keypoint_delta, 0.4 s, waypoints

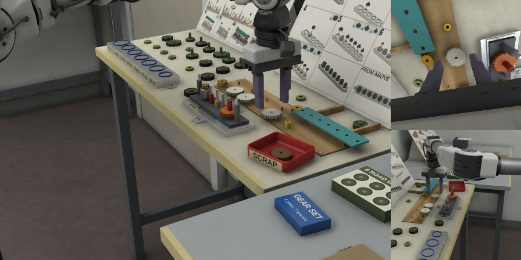R 133 461 1093, 0 100 -1, -90 -1 -44, 50. Camera 508, -2 43 90, 100 6 0

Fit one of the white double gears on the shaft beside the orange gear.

R499525499500500500500500500
